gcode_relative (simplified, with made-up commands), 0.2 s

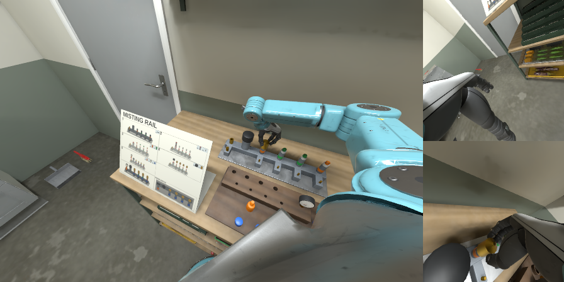R 385 -485 968, 0 0 -100, -36 -93 0, 28, tips 6 26 123, 26 69 125, 7 69 126. L 150 400 754, 0 0 -100, -100 0 0, 96, tips 15 12 123, 21 -106 124, 4 -106 125. Base. Head -30 46. Camera 115 -40 1438, 61 -35 -71, -50 -87 0

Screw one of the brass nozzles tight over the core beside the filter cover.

T1 G91 G1 X-0.4 Y-0.2 Z23.9 A-0.1 B0.0 C2.3 S38.2
T1 M100 (thumb) 3.7 -6.7 0.5
T1 M100 (index) -0.9 5.9 0.1
T1 M100 (middle) -0.2 6.3 -0.7
